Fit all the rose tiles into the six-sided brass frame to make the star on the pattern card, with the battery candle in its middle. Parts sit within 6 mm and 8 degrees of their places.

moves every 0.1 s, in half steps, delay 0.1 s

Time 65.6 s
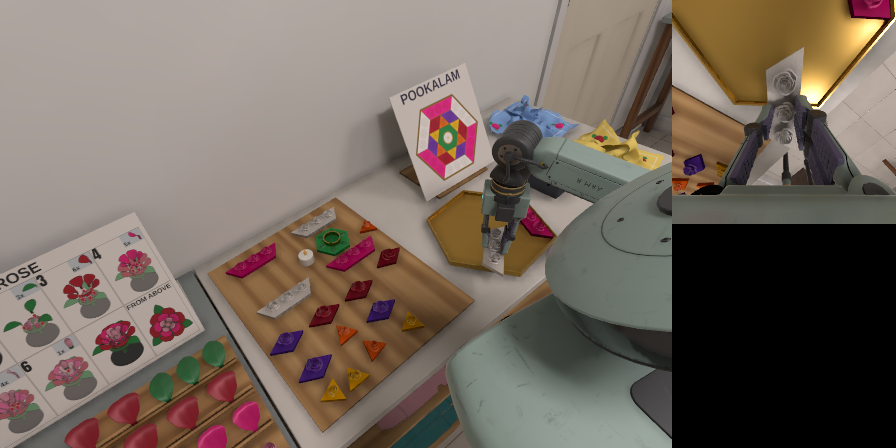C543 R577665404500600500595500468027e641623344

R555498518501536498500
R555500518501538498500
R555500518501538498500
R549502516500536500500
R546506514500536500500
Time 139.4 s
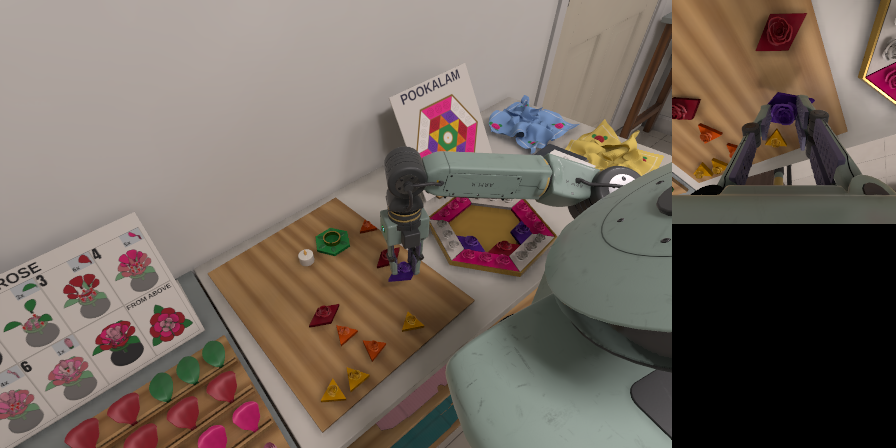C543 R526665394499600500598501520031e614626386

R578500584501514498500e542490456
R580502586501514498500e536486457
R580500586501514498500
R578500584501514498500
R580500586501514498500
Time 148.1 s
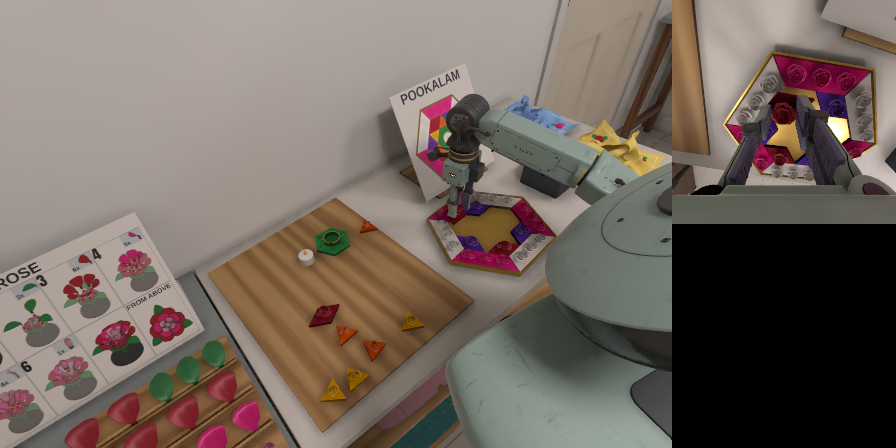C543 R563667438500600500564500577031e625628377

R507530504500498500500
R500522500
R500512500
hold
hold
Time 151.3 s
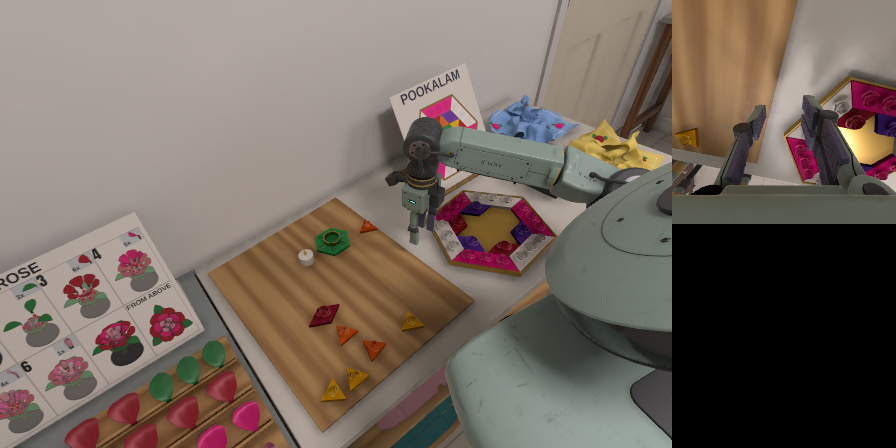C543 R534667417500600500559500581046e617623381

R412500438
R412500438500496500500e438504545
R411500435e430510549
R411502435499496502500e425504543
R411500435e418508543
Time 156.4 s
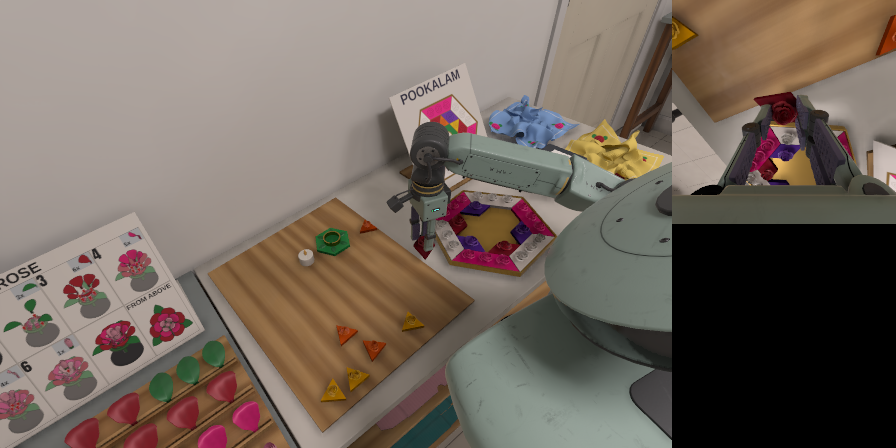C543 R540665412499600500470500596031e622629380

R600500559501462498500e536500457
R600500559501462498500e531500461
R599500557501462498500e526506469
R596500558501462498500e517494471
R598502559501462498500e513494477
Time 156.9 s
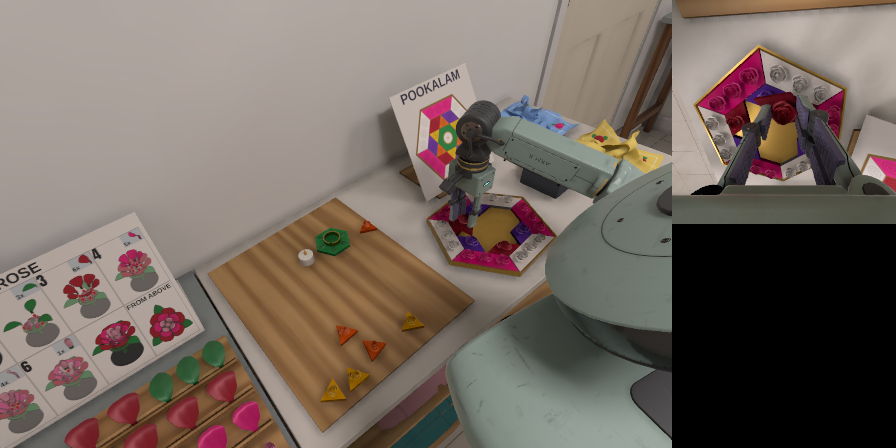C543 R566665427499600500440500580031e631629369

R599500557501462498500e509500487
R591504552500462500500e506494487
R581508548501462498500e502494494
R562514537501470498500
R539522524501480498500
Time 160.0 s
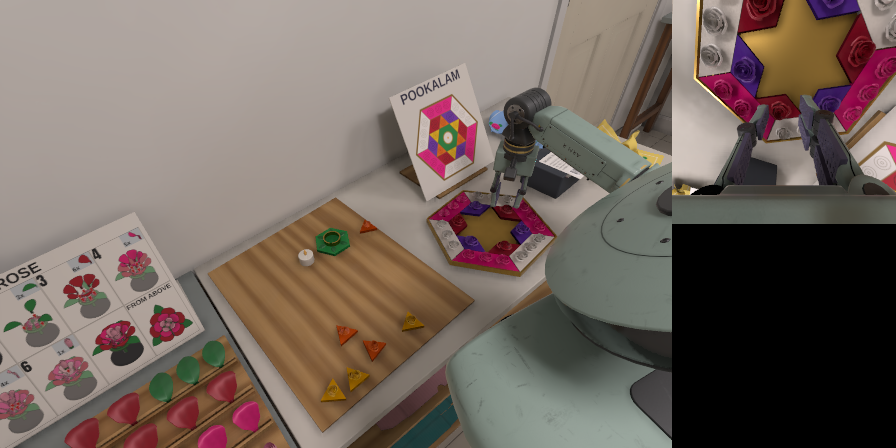C543 R592669442500600500411500546037e634631365

R419492438500488500500
R412498433500488500500
R409500431499488502500
R407500430497488501500e490486508
R411500432497488501500e484480513
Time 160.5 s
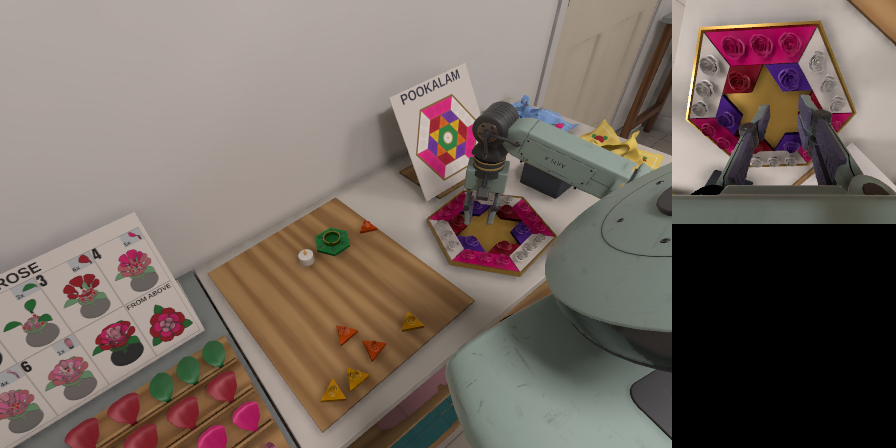C543 R571667425500600501407500536036e634628364

R408500433499488502500e482482516
R408500433499488502500e475480522
R408500433499488502500
R407500430499486502500
R409500431499486502500
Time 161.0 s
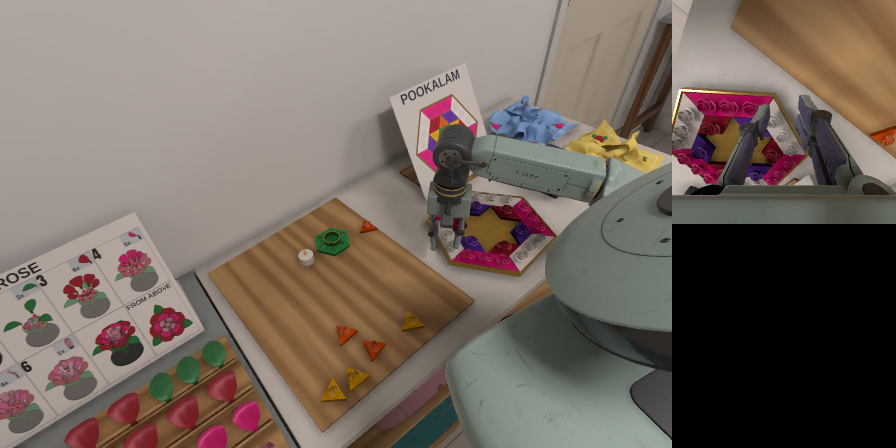C543 R547667407501600501403501526036e628622369

R409500431499488502500e452492550
R410500434499488502500e442502560
R408502433499488502500e434498562
R407500430499488502500e422506568
R411500432499488502500e416498559
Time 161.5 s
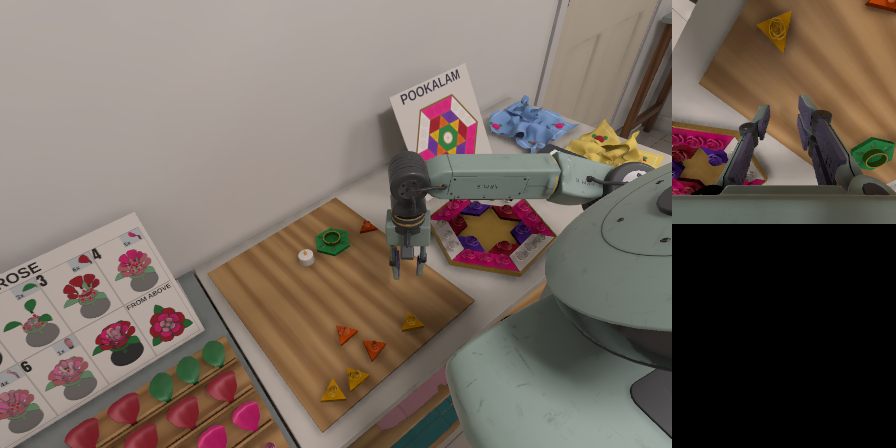C543 R523667390501600501401501514036e614619382

R410500434497488501500e407500558
R408500433499488502500e395502555
R409500431499488502500e385512555
R419500438499488502500e390514544
R428500446499488502500
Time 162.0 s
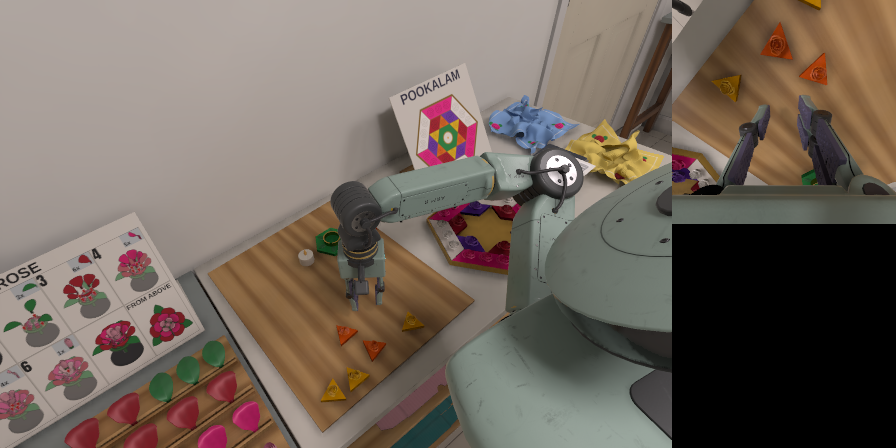C543 R500667372501600500400501504036e588619397

R443502459499490502500
R461502471
R478512485499498502500
R493522496
R500522500
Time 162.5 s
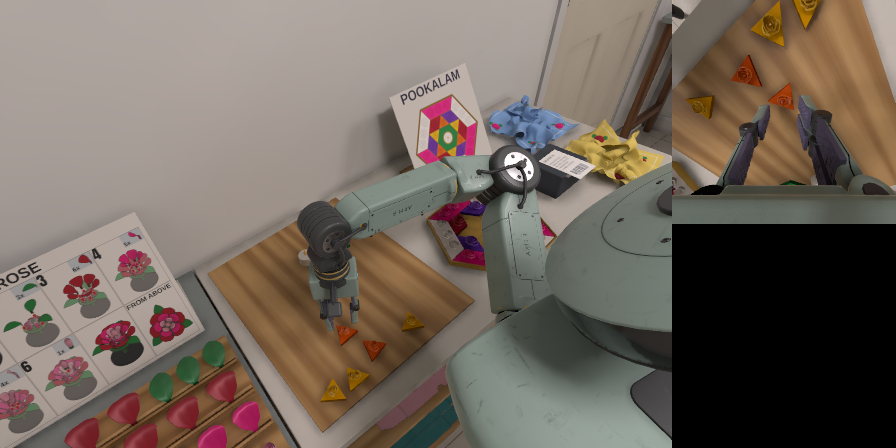C543 R489669364501600500400501498036e571618400

R502512501
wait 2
R500500500
hold
R500504500
R500520500
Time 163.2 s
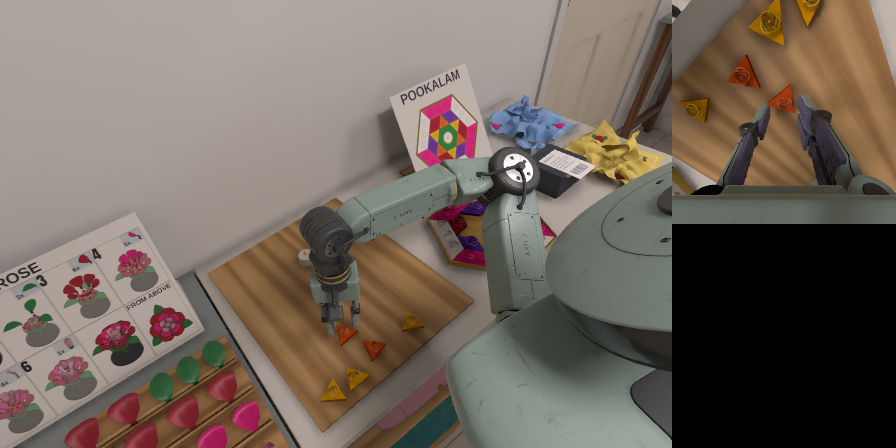C543 R489671364500600500400500498036e571620401

R499536497e494528513
R499536497e490540518
R500528500500500500464e493540517
R500516500e496522509
R500508500e499510504
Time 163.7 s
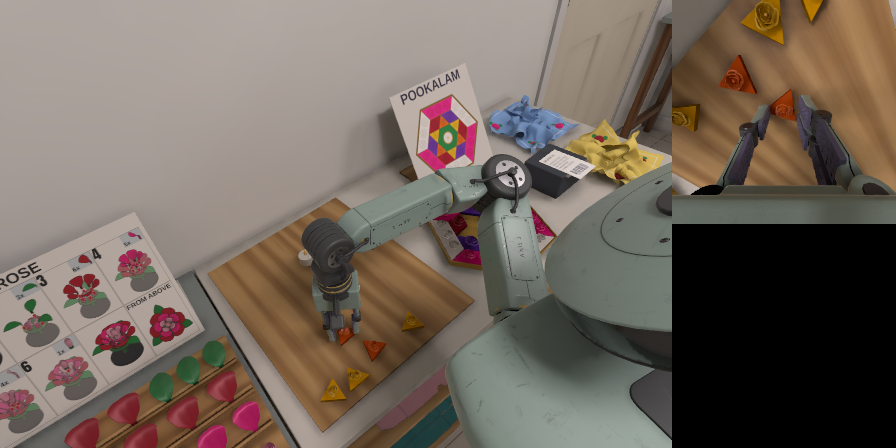C543 R489678364500600500400500498036e570626404

hold
R500500500
hold
hold
hold
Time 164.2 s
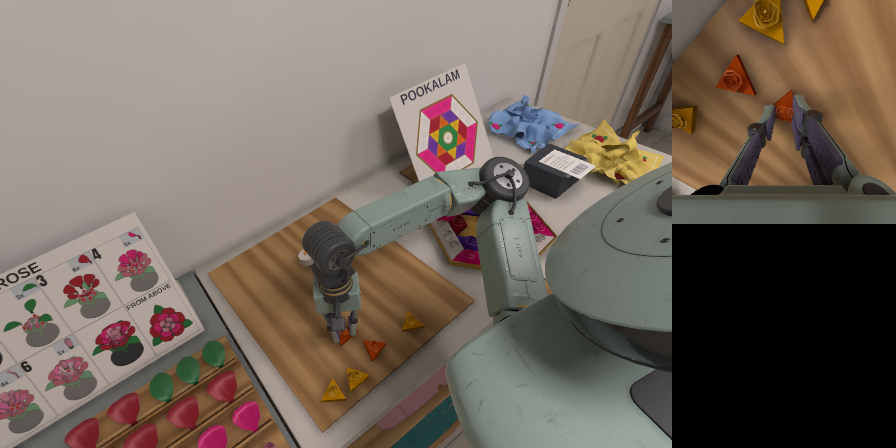C543 R489679363500600500400500498021e569628404

hold
R500490500
R500478500
R500462500
R503454502
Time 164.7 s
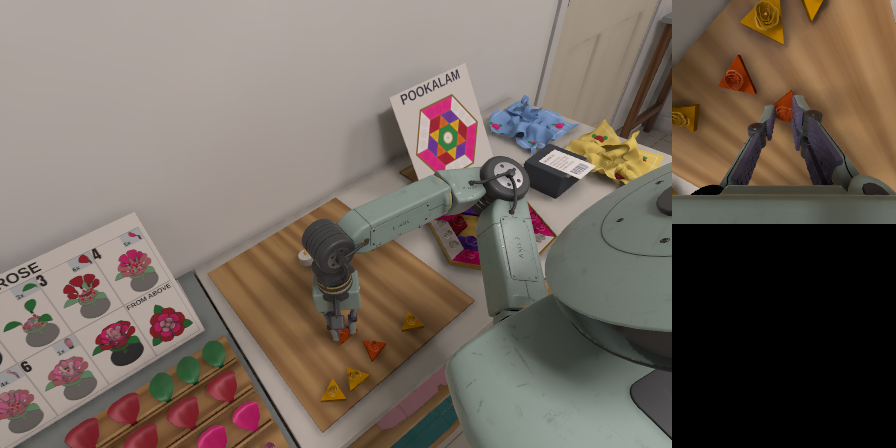C543 R489677363500600500400500498021e569627404

R515454510
R530464520
R551476535
R568486546
R581492555e597528486
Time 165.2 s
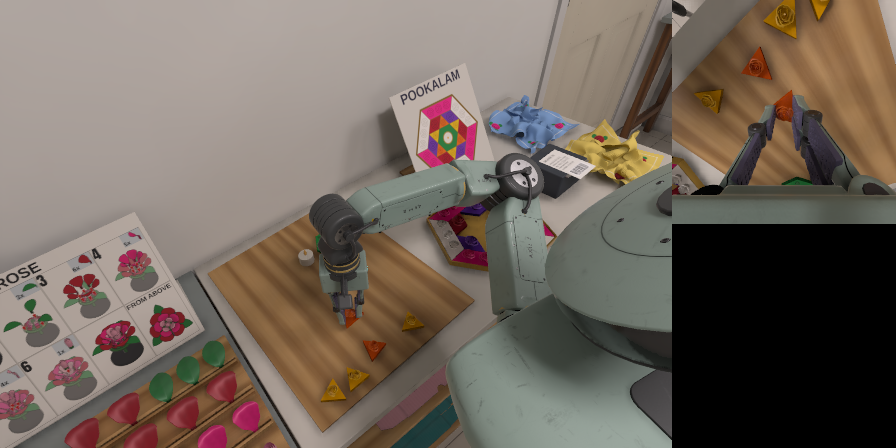C543 R494667366500600500400500498021e577625402

R590498559e612510467
R589500558e615488448
R590500559e610492442
R591500562e601496436
R589500561e589500437
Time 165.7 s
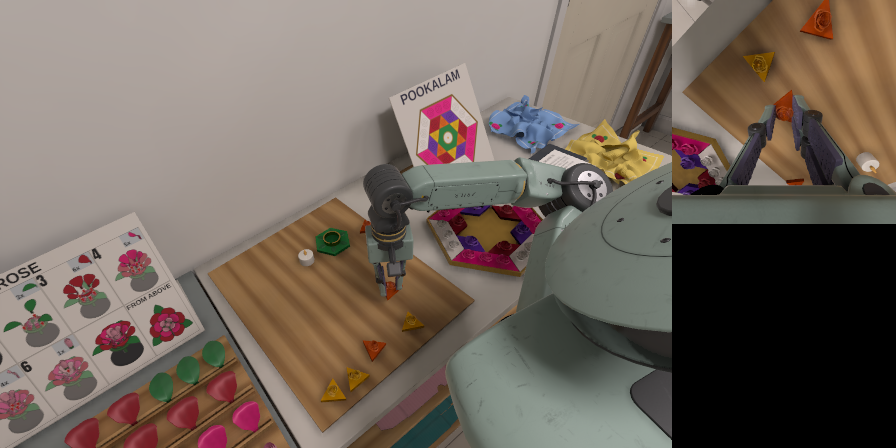C543 R518666382500600500400500498021e605628393

R588500560e582496432
R591500562e572498433
R591500562e563506439
R589500561e553496437
R589500561e545500444
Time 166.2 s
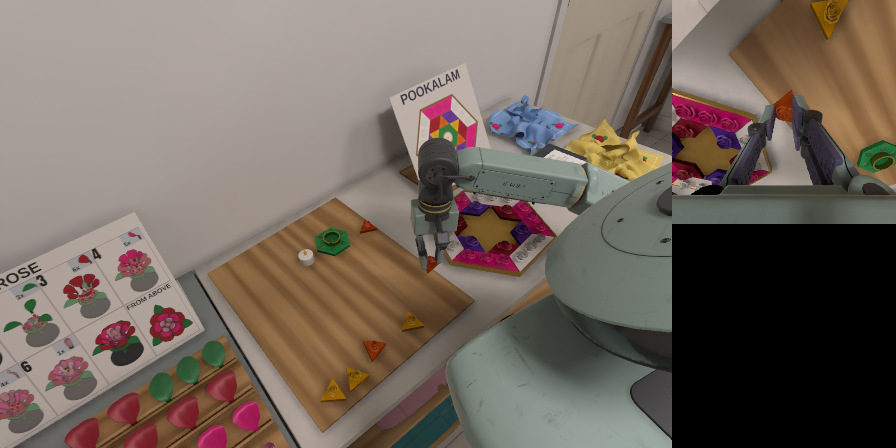C543 R539666397500600499400499498021e626629376

R589500558e537494445
R588500560e530490448
R589500561e524500461
R591500562e520508470
R588500560e513490470
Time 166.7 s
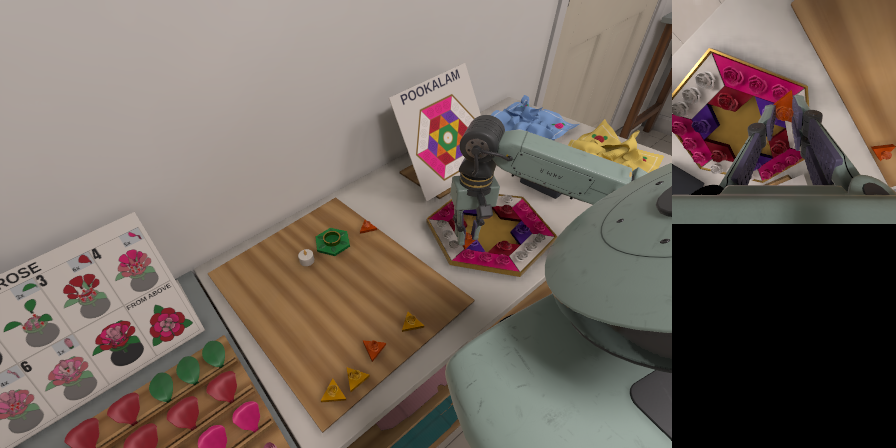C543 R565666414500600499400500498021e635628363

R587500561e508484474
R588500560
R584504557
R573508549
R553514539
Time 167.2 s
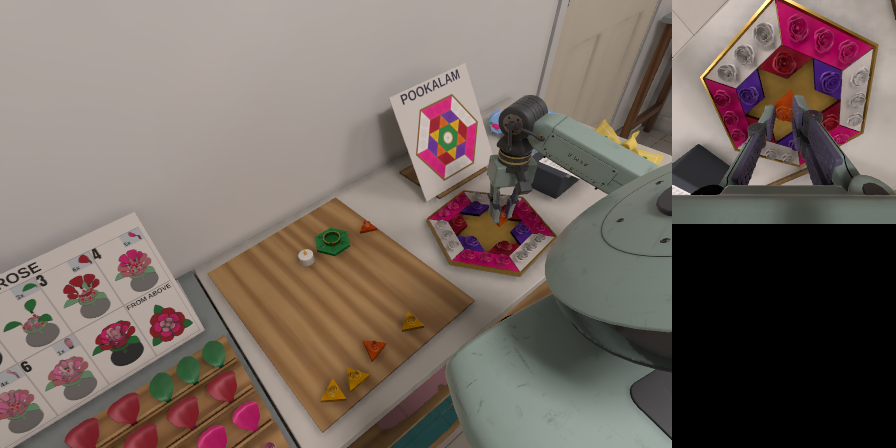C543 R588666429499600499400499498021e638629358

R537522527
R517528514
R504528505
R499520502
R500514500
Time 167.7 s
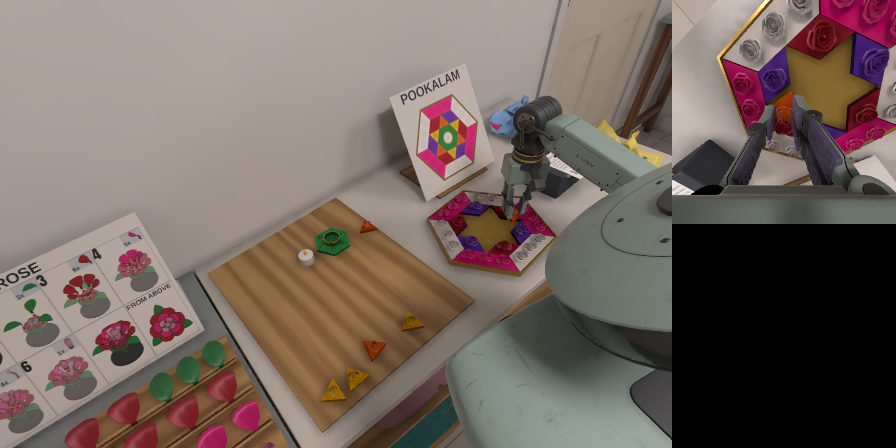C543 R596671435500600500400500498021e639633359

hold
hold
hold
R500508500500502500500
R500518500
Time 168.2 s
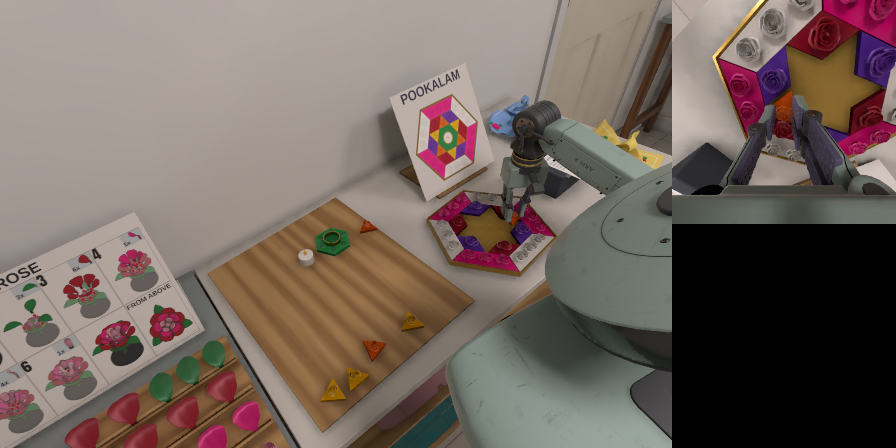C543 R596673435500600500400500498021e639633359

R500522500
R500518500
R502514501
R502510501
R502506501
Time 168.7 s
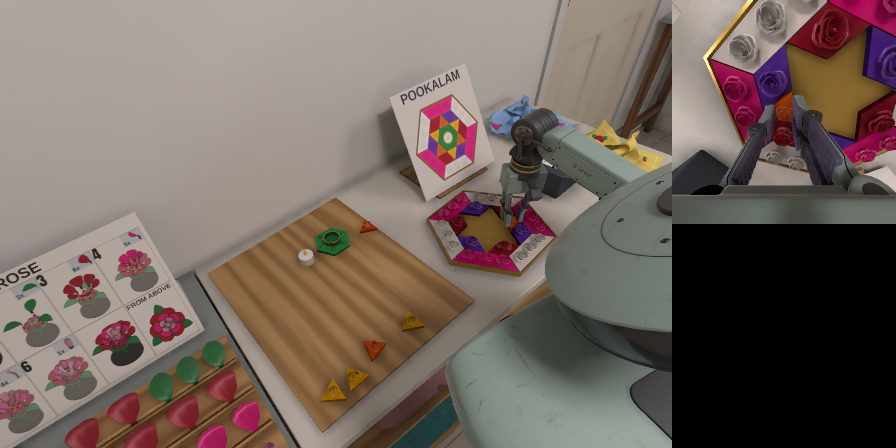C543 R597678435500600500400500499021e640636358

R500504500500500500510
R500504500500500500509
R500502500
hold
hold
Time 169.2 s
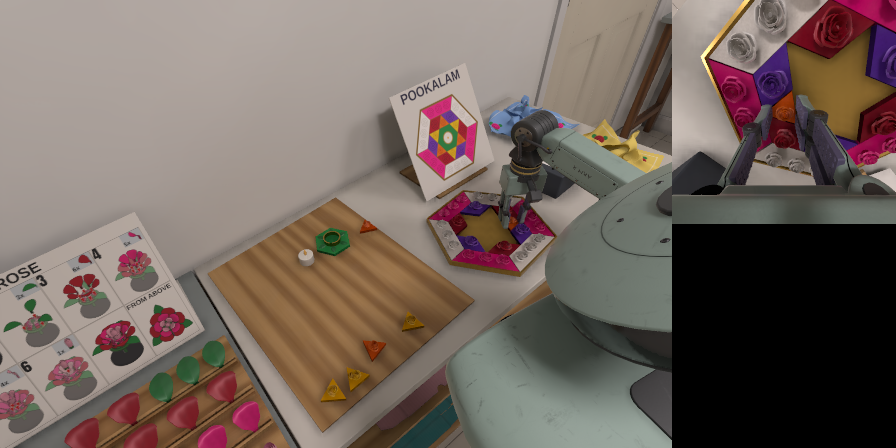C543 R597679435500600500400500499030e640636358

hold
R500478500
R498456496
R487448487500502500500
R472454474500504500506
R453468456500504500500
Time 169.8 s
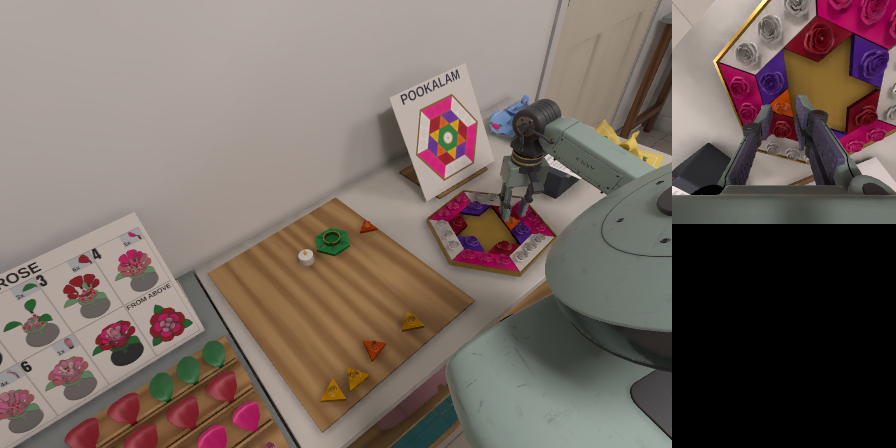C543 R595671434500600500400500499030e639633358

R437480443500506500500e500474483
R425490429500506500500e499472480
R421496424500506500500
R417500422499506502500
R416502424499508502500
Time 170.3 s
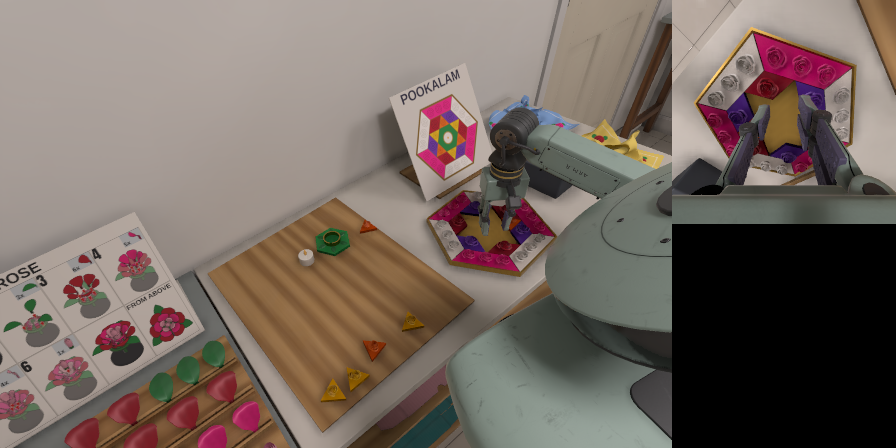C543 R580667419501600501400501504036e639626354

R416502421499508502500
R417500422499506502500e485472504
R417500422496506502500e483484522
R415500423497506501500e479494539
R415502423499508502500e473506554
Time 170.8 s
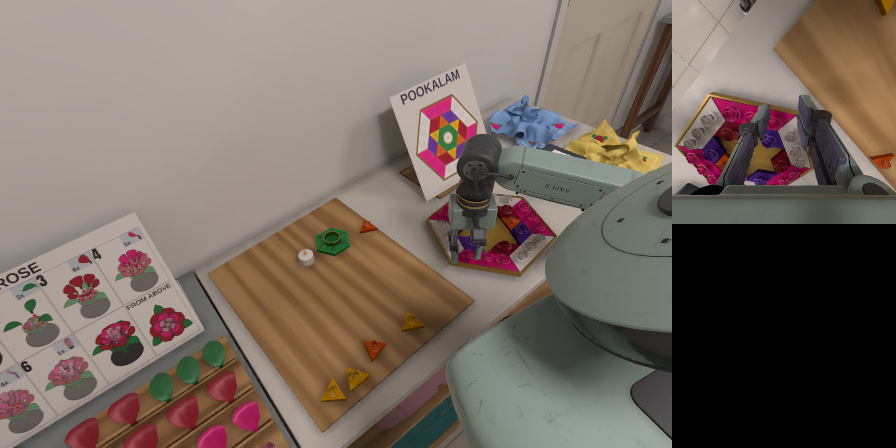C543 R556667397501600500401501511036e636621355

R417500422499508502500e466500557
R417500422498506503500e457484553
R417500422499506502500e446484562
R423500428499506502500e436496573
R430500436499506502500e436502573
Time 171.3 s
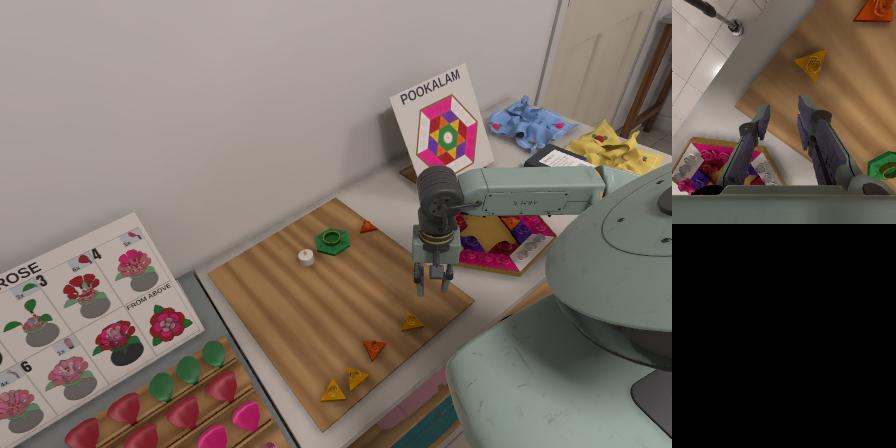C543 R535667377501600501401501517036e626618369

R446500451498506503500e445508559
R462502467e456514547
R481514485e476516528
R495522494e493516514
R498520499e501510506
